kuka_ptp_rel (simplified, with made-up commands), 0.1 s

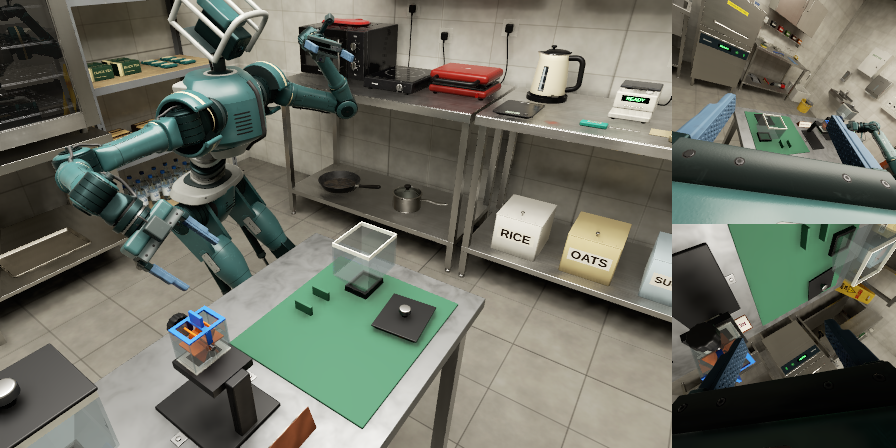R joints 98 105 -86 74 -59 73 163, 371 -647 256, 66 27 -70, 10 90 43, 93. L joints 63 36 -3 143 73 -85 -128, 353 120 497, 69 -72 -7, -67 -68 30, 110. Torso joints 337. Base. Camera 868 -1194 738, -32 80 -51, 93 36 -2

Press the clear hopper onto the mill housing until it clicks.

R: PTP_REL {A1 -1.18, A2 -2.99, A3 2.96, A4 2.88, A5 -4.29, A6 3.64, A7 1.62}
R: GRIP(110.0)
